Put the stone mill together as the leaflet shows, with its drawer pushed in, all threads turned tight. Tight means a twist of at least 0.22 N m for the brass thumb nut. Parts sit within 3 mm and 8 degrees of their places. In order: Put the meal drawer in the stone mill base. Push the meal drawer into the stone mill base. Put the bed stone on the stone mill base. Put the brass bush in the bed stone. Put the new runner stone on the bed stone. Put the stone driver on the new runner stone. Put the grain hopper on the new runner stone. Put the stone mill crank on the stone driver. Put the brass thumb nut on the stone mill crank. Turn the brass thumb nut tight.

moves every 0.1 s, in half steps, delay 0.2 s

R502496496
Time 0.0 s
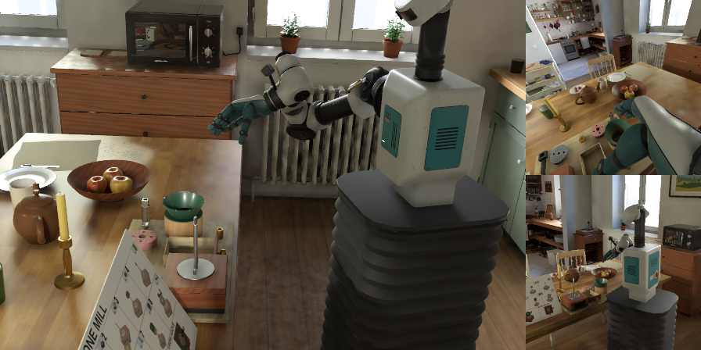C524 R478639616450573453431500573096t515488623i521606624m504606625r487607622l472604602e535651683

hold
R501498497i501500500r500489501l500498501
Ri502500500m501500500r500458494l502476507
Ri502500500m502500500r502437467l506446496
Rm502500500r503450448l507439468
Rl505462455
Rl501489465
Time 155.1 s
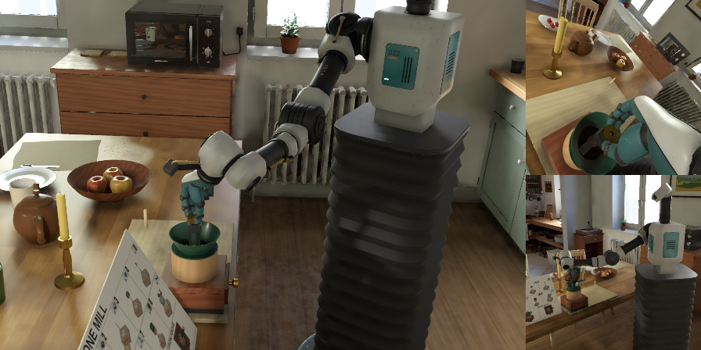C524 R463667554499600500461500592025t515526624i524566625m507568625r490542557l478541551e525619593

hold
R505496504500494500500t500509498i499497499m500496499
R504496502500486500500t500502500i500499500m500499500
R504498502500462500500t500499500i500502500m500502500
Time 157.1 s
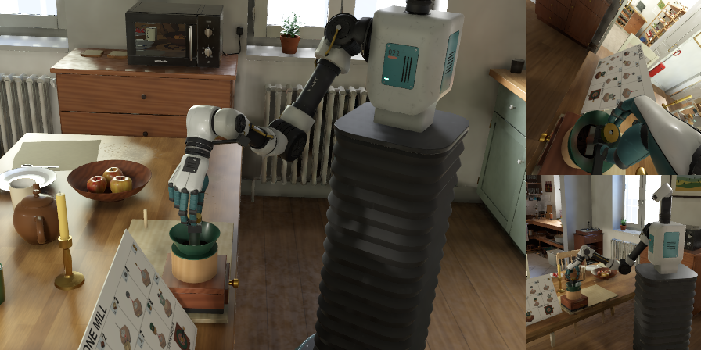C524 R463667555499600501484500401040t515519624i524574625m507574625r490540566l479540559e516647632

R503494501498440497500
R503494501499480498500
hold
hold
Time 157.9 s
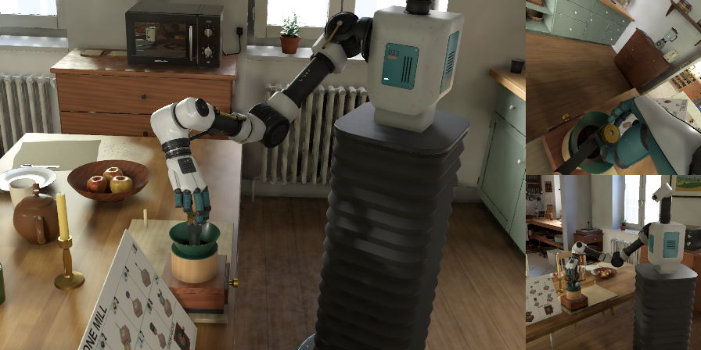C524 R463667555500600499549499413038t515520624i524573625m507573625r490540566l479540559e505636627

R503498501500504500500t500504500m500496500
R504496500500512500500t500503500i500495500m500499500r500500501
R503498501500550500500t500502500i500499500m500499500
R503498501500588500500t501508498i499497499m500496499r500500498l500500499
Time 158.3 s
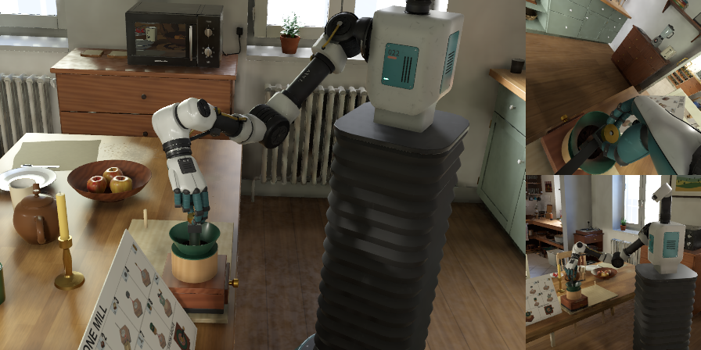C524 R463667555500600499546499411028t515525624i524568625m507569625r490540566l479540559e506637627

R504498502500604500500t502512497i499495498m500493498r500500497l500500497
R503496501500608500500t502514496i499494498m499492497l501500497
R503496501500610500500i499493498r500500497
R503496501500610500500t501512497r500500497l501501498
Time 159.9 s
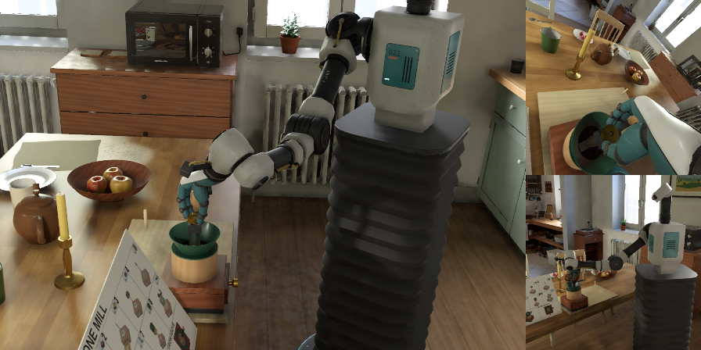C524 R463667554499600499439500579025t515526624i524567625m506567625r490541556l478542551e529628597

R502496503499524498500
hold
hold
R503496505500498500500i499496499
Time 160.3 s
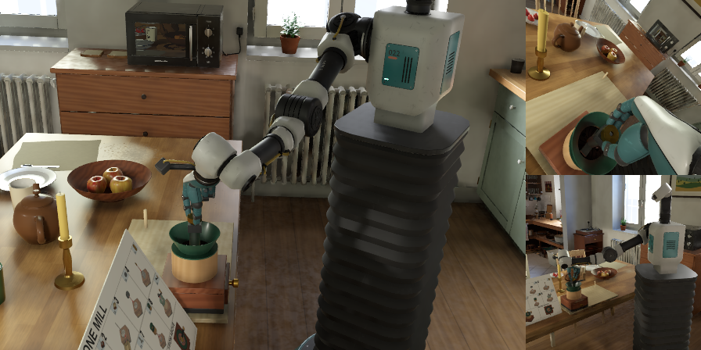C524 R463667554499600500470500595026t515526624i524566625m506567625r490543556l478542551e523615591

R502496503500494500500t500507499i499498500m500498500
R504496502500486500500t500501500i500501500m500501500
R504496502499462498500t500498500i500503500m500503500
R504498502499436498500t500496500i500505500m500505500
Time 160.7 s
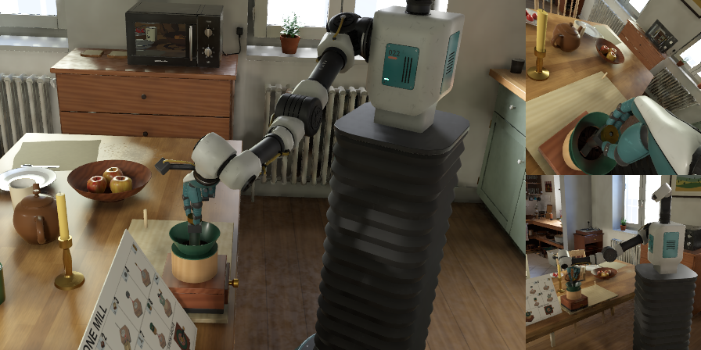C524 R463667554499600500469500595026t515525624i524566625m506567625r490543556l478542551e523615591

R504498502498422501500t499495499i500506500m500506500r500498502l500499502
R505498501498406501500t499496499r500499504l500499503
R504500500500394500500i500503500r500497505l501498506
R503498501501392502500t500499500r500499506l500499504
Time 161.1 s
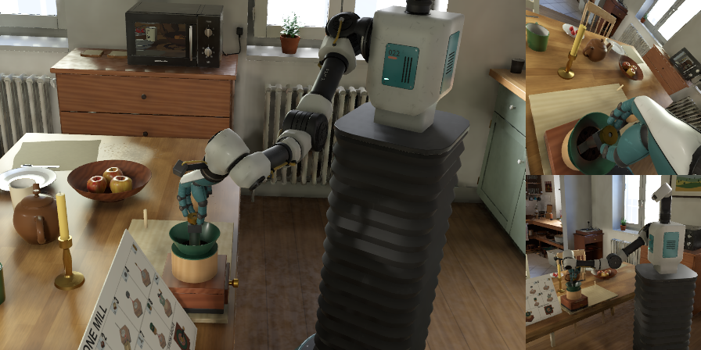C524 R462667555500600499434500575036t515521625i524571625m506572625r490543556l478541551e530630598

R501496502499392503500l500500502
R503498501499390503500t500501500r500501503l500500502
R503498501499390503500r500500502
R503496501498390501500r500500502
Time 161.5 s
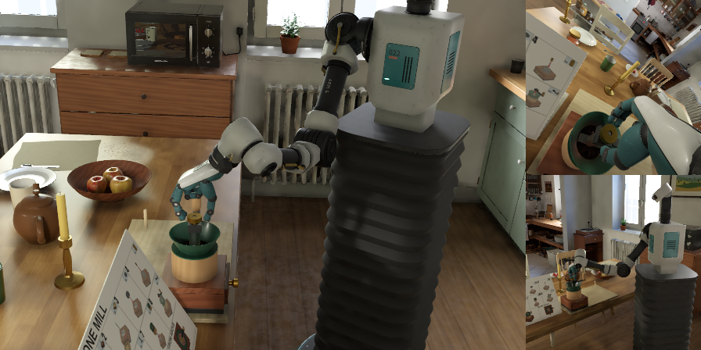C524 R463667555500600500400500504041t515518624i524574625m506574625r490540563l478540556e537645612

R502496499500390500500l501500502
R502496499500390500500
R504496500499390498500
R504496500499390498500l500499501
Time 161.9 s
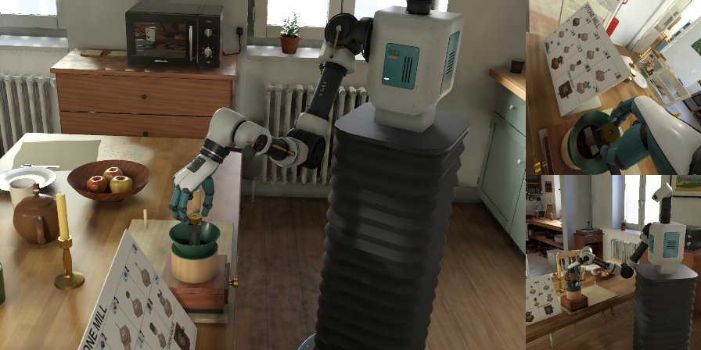C524 R462667555499600500429500429040t515519624i524574625m506574625r490541565l478540558e529650626

R503494501499390498500
R503494501499390498500
R503494501499400498500
R504494500499440498500
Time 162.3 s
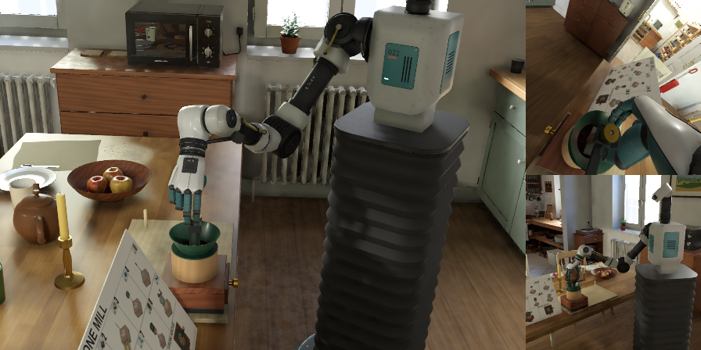C524 R463668555499600500504500400040t515519624i524574625m506574625r490541566l479539560e512644632

hold
hold
hold
R501496502500502500500t500506500i500494500m500494500
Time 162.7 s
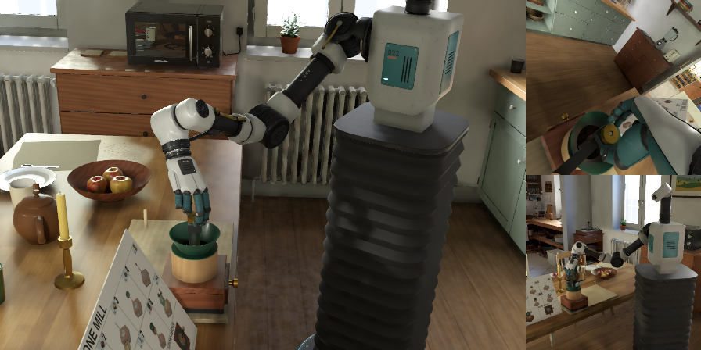C524 R463667554499600499550500413040t515519624i524574625m506574625r490541566l479539560e506636626

R503498501500504500500t500501500i500499500m500500501
R503496501500506500500t500506500i500498500m500498500r500500499l500501499
R503496501500506500500t500503500i500496500m500495500r500500501
R503496501500506500500i500496500m500495500
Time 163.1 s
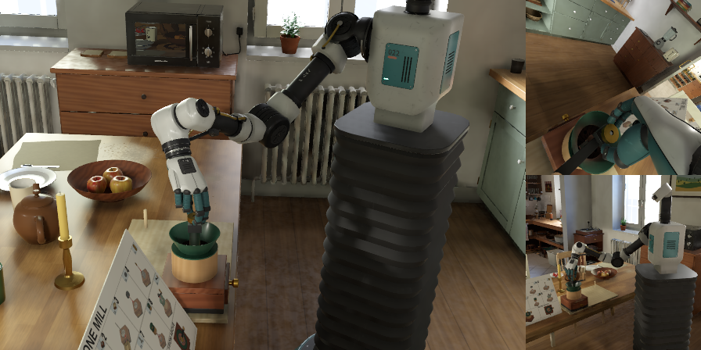C524 R463667555499600499548500412034t515522624i524571625m506571625r490541566l479539560e506636627

R503498501500512500500t500503500i500496500m500495500r500500501
R503498501500548500500t500503500i500501500m500501500l500499501
R503498501500588500500t500499500i499500500m500499499
R504498502500606500500t501504499i499497499m500496498r500500499l501500500
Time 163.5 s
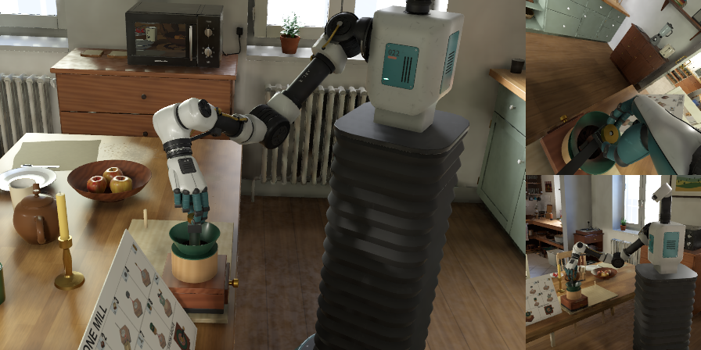C524 R463667555500600499543500410028t515525624i524568625m506568626r490541566l478540559e506637628

R504496502500610500500t501509498i499493499m500492498r500500497l501500497
R503496501500610500500t501513497i499492498m500492498
R504498500500608500500r500500497l501500497
R503496501501610502500i499492498r500500497l501500497
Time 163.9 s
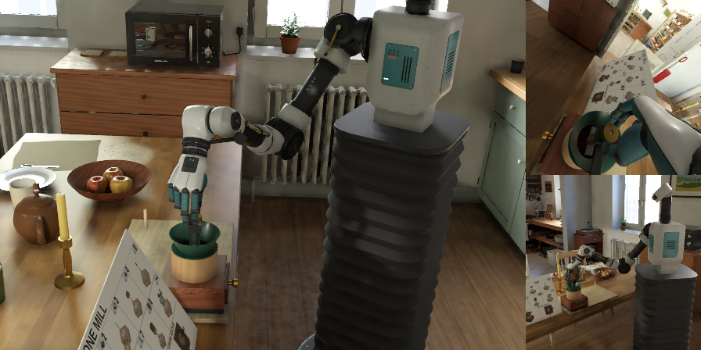C524 R463667555500600500471500404027t515526624i524569625m506568625r490541565l479539559e519648632

R503496501501610502500t502513497
R503496501501608502500i499493499r500500497l500500498
R503496501502608499500r500500497l500500498
R502496499502608499500t501511498i499495499m500495499l500500498
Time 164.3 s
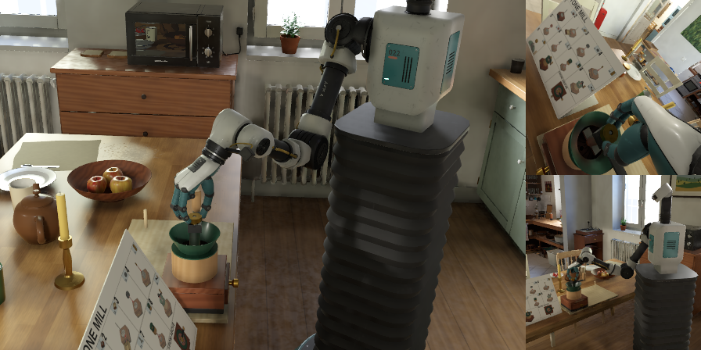C524 R463667555500600499410500456025t515526624i524567625m506566625r491540561l480539555e534650621

R502498499503606501500t501512497i499494498m500495498r499501497l500501498
R503498501500608500500t501514496
R501496502500602500500t502514496
R501496502502590499500r500501499l500501499
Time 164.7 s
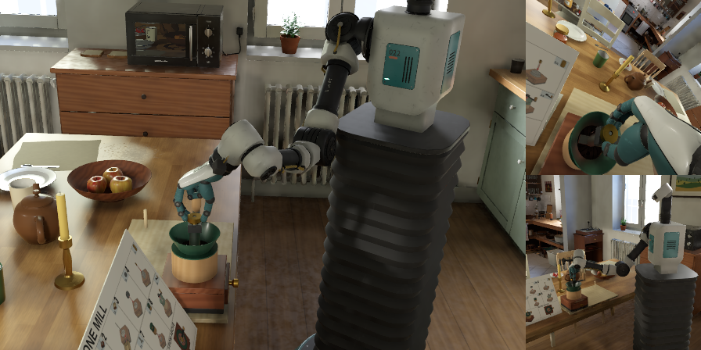C524 R463667555500600499407500536026t515526624i524567625m507566625r490540558l479539553e535640606

R501496502502576499500
R501496502499566498500
R502496503499548498500t504514497r500501499l500501500
R500496504499522498500
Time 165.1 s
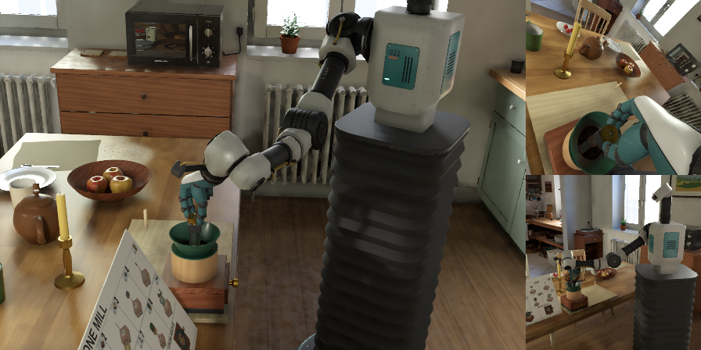C524 R463668554499600500450500586025t514526624i524567625m507566625r490542557l478541551e527624595

R500496504500506500500
hold
Rm499495499r500501500
R499496503499498498500t501507499i500498500m500498500
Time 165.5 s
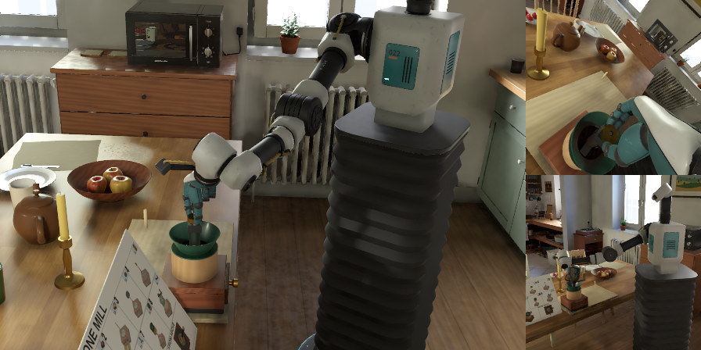C524 R463667554499600500470500595026t514525624i524566625m507566625r490542556l478542551e523615591

R502496503499492498500t499500500i500501500m500501500r500499500
R501496502499472498500t500498500i500502500m501503500r500499500
R501498502500448500500t500496500i500505500m500505500
R504498502500432500500t500495500i500506500m500507500r500499502l500499502
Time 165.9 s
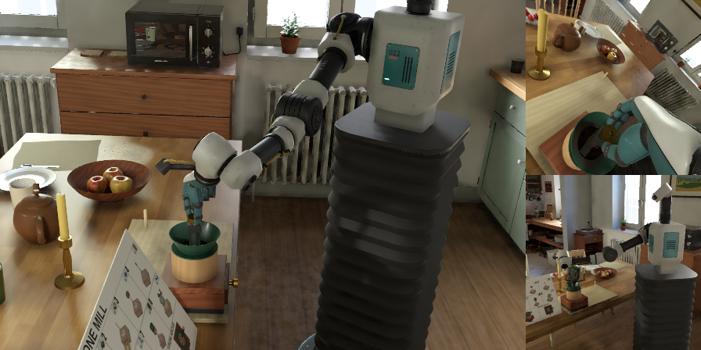C524 R463667555499600500468500595027t514524624i524567625m506566625r490543556l478542551e523616592

R505498501500418500500t501495500m500506500r500499504l501498503
R504498500498402501500t501498500i500503500l501497504
R504498500499392503500m500501500r500499506l501499505
R504496502501390502500t500501500
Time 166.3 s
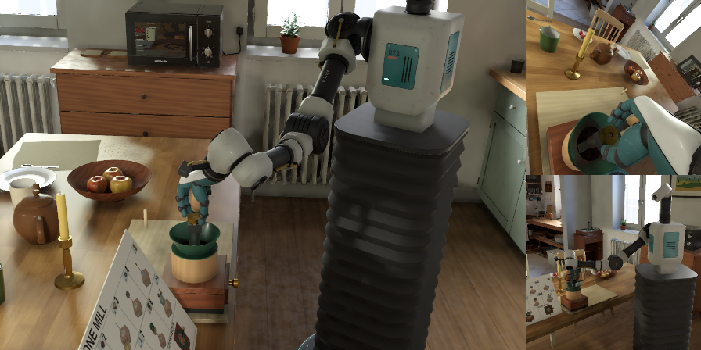C524 R462667555500600499427501568039t514519624i524573625m507573625r490541558l478541553e531632600

R502496503501392502500r500500504l500500503
R501498502501392502500r500500502
R502498499500390500500r500500502l500500502
R502496499498390501500
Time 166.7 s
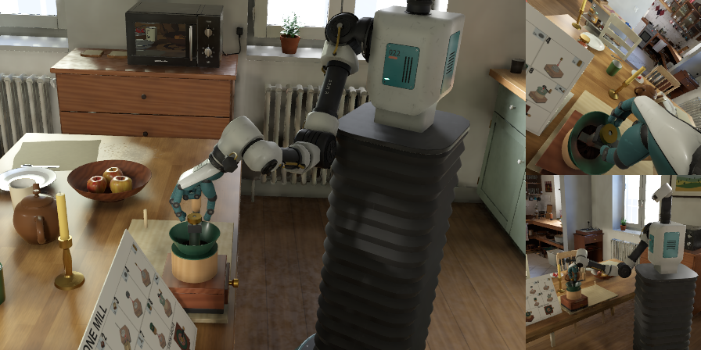C524 R463667555500600500400500494040t515519624i524574625m507575625r490540564l479539558e537646613

R503496501498390501500
R504496500500390500500
R504496500502390499500
R503498501501392497500
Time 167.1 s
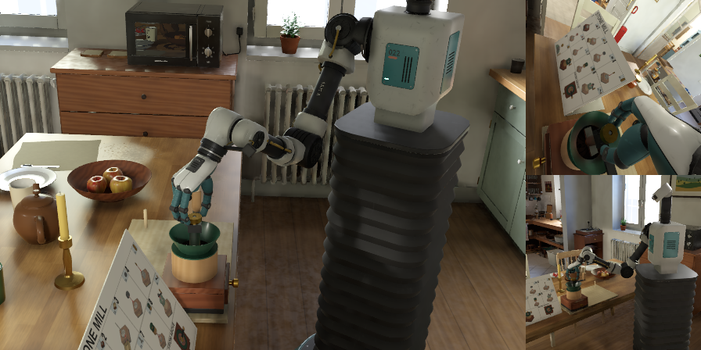C524 R462667555499600500437499422040t515519624i524574625m507575625r490540566l479539560e527651627

R503496501499392498500
R503494501499390498500
R503494501501418497500
R503494501500464496500
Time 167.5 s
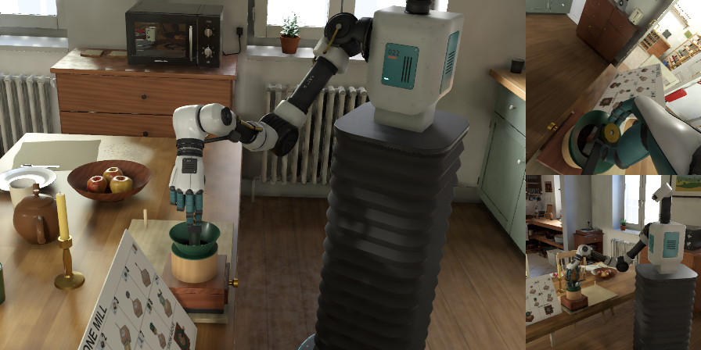C524 R463668555498600500515500401040t515519624i524574625m507575625r490540566l479539560e511643631

hold
R502494503500500500500
hold
hold
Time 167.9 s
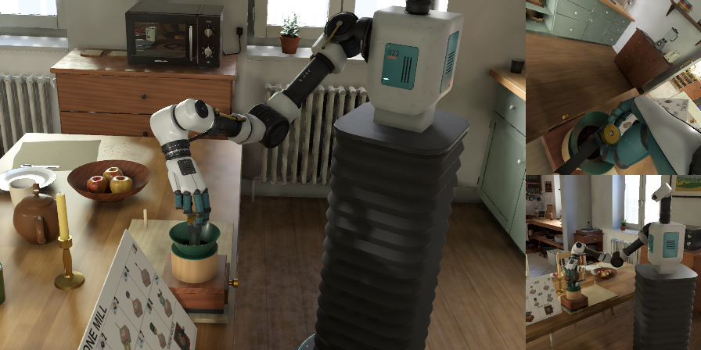C524 R463668554500600499550499413040t515519624i524574625m507575625r490540566l479539560e505636626

hold
hold
R503498498
hold
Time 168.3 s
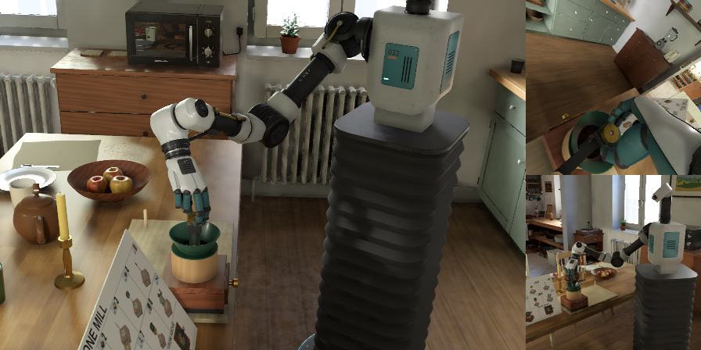C524 R462667555500600499549500413040t515519624i524574625m507575625r490540566l479539560e505636626

hold
Rt500501500m500499500
R503496501500502500500t500507500i500493500m500493500
R503496501500504500500t500505499i500498500m500498500r500500499l500500499
R503496501500506500500t500504500i500497500m500497500r499500500l501500500
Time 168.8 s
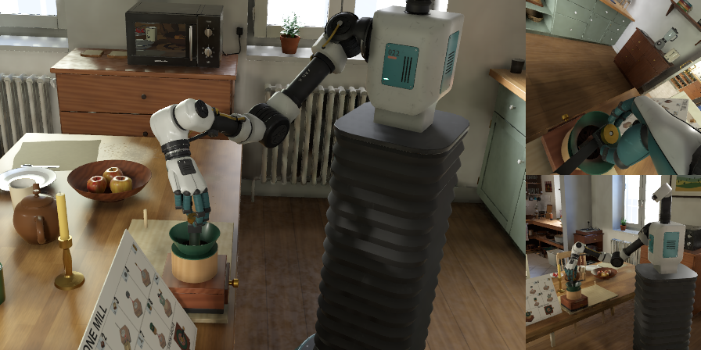C524 R463668554500600499549500413040t515519624i524574625m507574625r490540566l479539560e505635626

R503496501500506500500t500503500i500496500m500495500
R503496501500506500500i500496500m500495500
R503498501500512500500t500499500i500496500m500495500
R504498502500548500500t500503500i500499500m500499500
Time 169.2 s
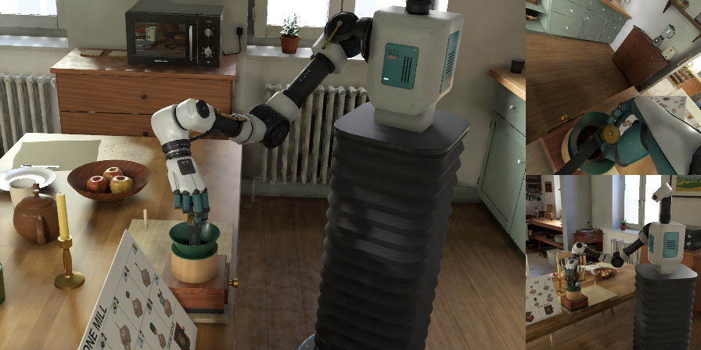C524 R463667554500600499546500411030t515524624i524569625m507569625r490540566l479539560e506636627

R504498502500588500500t501509498i499498499m500497499r500500498l500500498
R504498502500606500500t502515497i499495499m499495498r500500497
R504496500500608500500t503515496m499494497l501500497
R504496500500608500500i499492498m500493497r500500497
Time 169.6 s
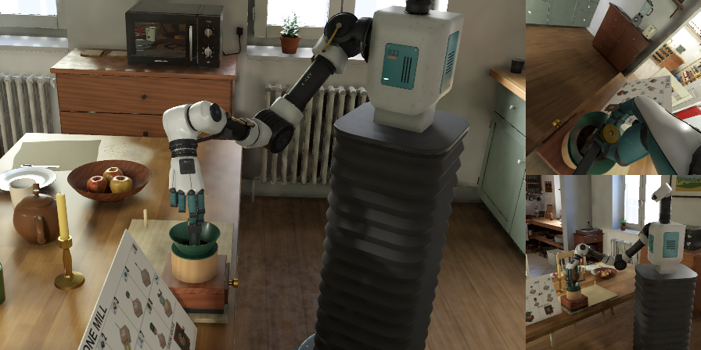C524 R462668554500600500512500401027t514525624i524568625m507567626r490540566l479539559e511643632

R503496498501610502500r500500497l501500497
R503496498501610502500m500493498
R503496498501610502500t502514497r500500497l500500498
R503496498501608502500r500501497l500500498
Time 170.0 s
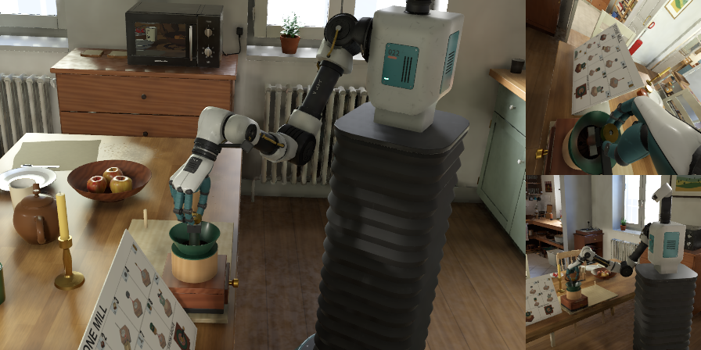C524 R462668555501600499435500424025t514526624i524567625m507566625r490540562l479539556e527650627

R502496499501608502500
R502496499502608499500r500501498l500501498
R502496499502610499500
R502496499503608501500t504515496r500501498
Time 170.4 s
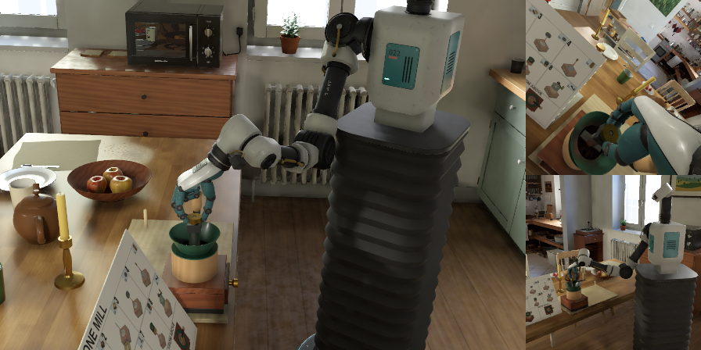C524 R463668555500600499400500495025t514526624i524567625m506566625r490540559l479539553e537647614

R502496499503604501500
R502496499500590500500i499494499r500501499l500501499
R500496500500574500500
R500496500502564499500
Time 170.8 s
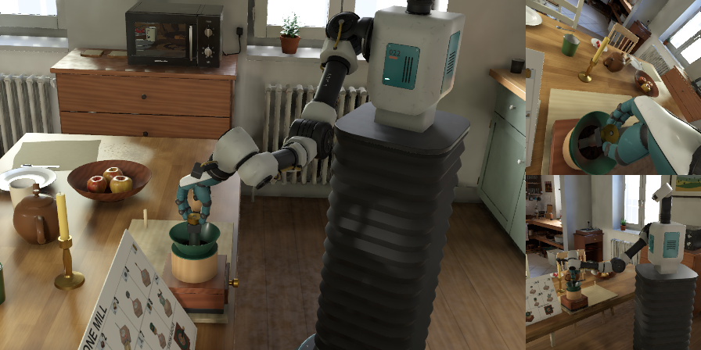C524 R463668554500600499427500568025t513526624i524566625m506566625r490541557l478540552e531632600

R500494500502550499500t505515496r500501499
R501494502499528498500
hold
hold
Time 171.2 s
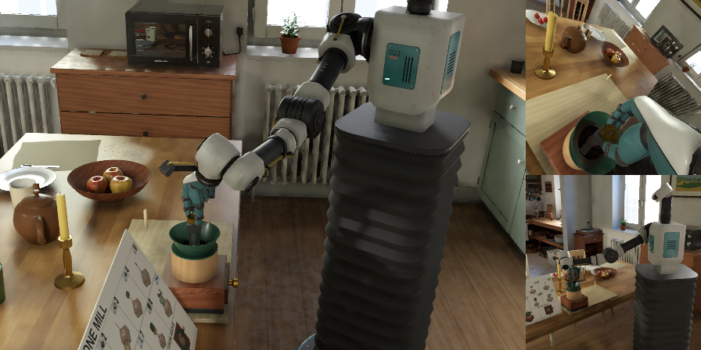C524 R463668554499600500466500594025t513526624i523567625m506566625r490542556l478541551e523615591

R501496502500494500500t504512497i499495498m500495498
R501496502500490500500t501505499i500498499m500498499
R500494500500492500500t500499500i500501500m500501500
R498494497500490500500t499497500i500503500m500503500
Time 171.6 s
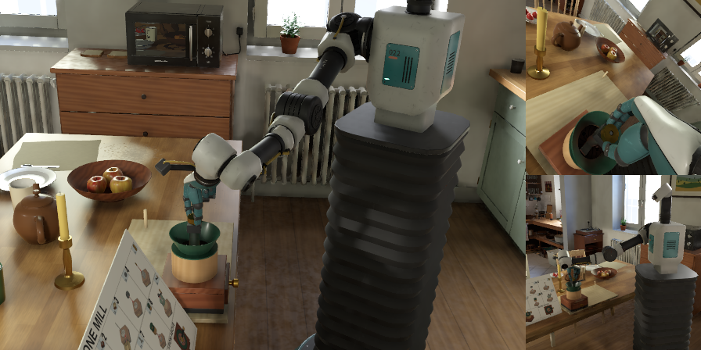C524 R463668554500600499469501595025t514526624i523567625m506566625r490543556l478541551e523615591

R500496496500468500500t500496500i500505500m500505500
R503496498500444500500t501494500i500506500m500508500r500498503l501498502
R505496501500432500500t501496500m500507500r500498506l501498505
R507496503501420502500t501498500m500504500r500499505l501498505
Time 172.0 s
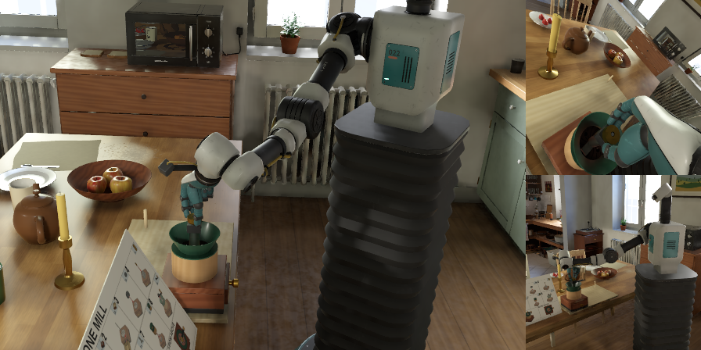C524 R462668554500600499456501590032t513523624i523570625m506570625r490543556l478541551e525620593

R505498501501406502500m501500500r500500503
R504498502501398502500m500498500r500500502l500500502
R501496502501392502500r500500502l500500502
R501496502500392500500r500500502
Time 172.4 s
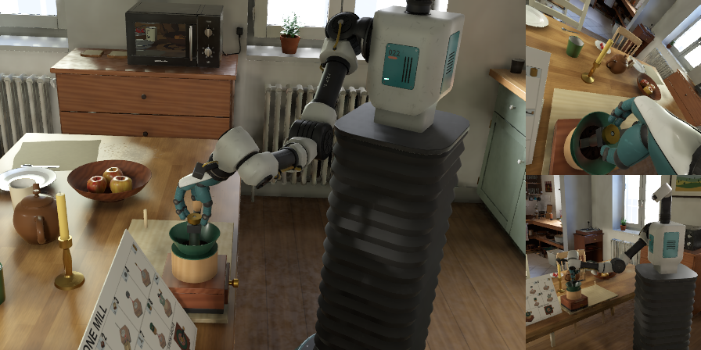C524 R463668554500600499413501549041t514519624i523574625m506576625r490541561l479539556e534637603

R503496501500390500500r500500502l500500502
R503498501499392503500r500500502
R502498499498392501500
R502496499500390500500r500500502
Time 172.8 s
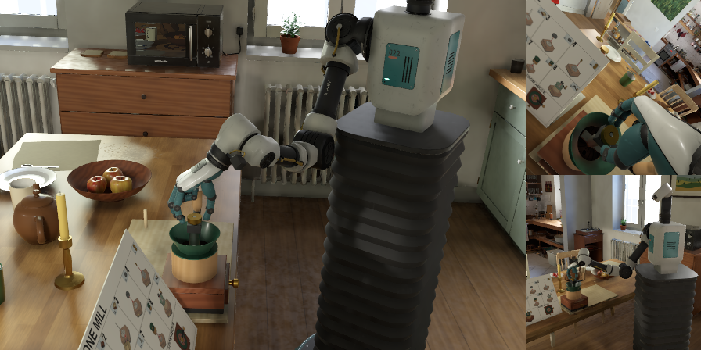C524 R462668554500600500405500470040t515519624i523574625m506574625r490541564l479539558e535648617

R503494501500390500500
R504496500499390498500
R504496500501392497500
R503496501501392497500
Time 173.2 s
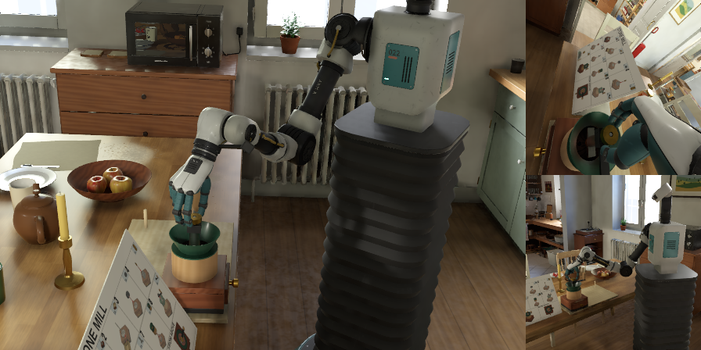C524 R462668554499600500457500410040t515519624i523574625m506574625r490541566l478539559e522649630

R503494501499392498500
R503494501499424498500
R503492501499468498500
R504494502
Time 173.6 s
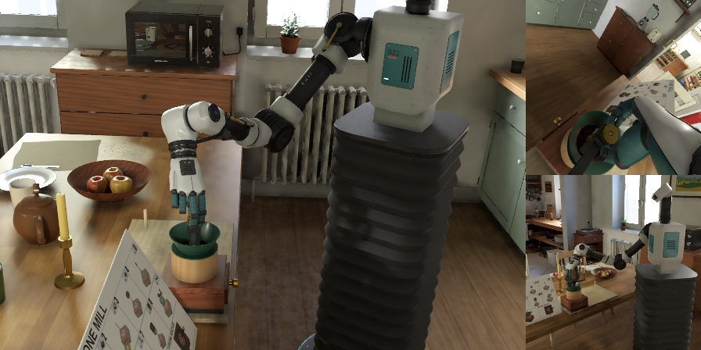C524 R462668554499600500537500407040t515519624i523574625m506574625r490541566l478539559e508638628

hold
hold
hold
Rt500508500i500493500m500492500
